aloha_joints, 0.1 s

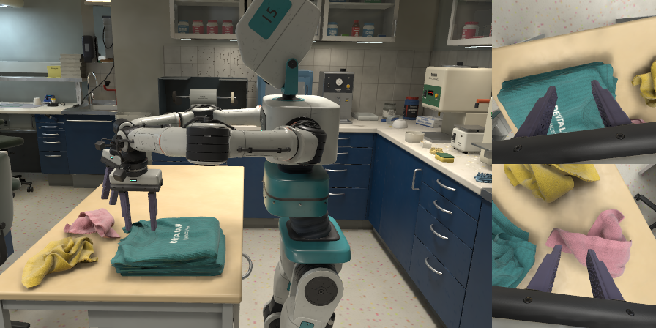R joints 86 12 -90 45 -96 73 -13, 680 -115 938, 24 9 -97, 72 -69 12, 44. L joints 101 43 -105 94 103 -77 135, 494 190 972, -1 -14 -99, 100 -5 0, 60. Torso joints 399. Base. Camera 222 1250 1442, -2 -96 -26, -100 2 2
[1.766, 0.754, -1.828, 1.640, 1.806, -1.336, 2.363, 0.47, 1.506, 0.206, -1.564, 0.788, -1.675, 1.271, -0.228, 0.34, 0.399, 0.000, 0.000, 0.000]

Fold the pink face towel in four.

[1.766, 0.754, -1.828, 1.641, 1.805, -1.336, 2.363, 0.47, 1.479, 0.195, -1.561, 0.782, -1.677, 1.247, -0.104, 0.31, 0.399, 0.000, 0.000, 0.000]
